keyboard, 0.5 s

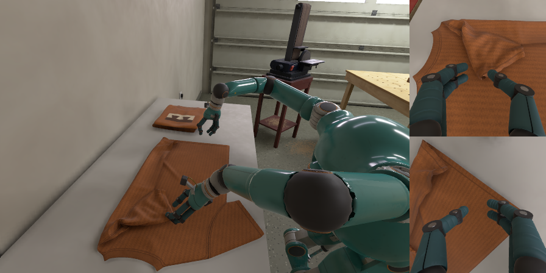R 24 524 982, -26 96 10, 85 17 50, 33, tips 0 -26 146, 12 24 147, -12 25 147. L -79 561 504, -72 69 9, 14 2 99, 35, tips 0 27 145, 12 -25 146, -12 -25 146. Base. Camera 622, 2 49 87, 100 -4 0

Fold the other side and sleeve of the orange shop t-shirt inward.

R> d48 r3 w3 k5 e18 l5 L> a2 r27 w7 k1 l8 x1
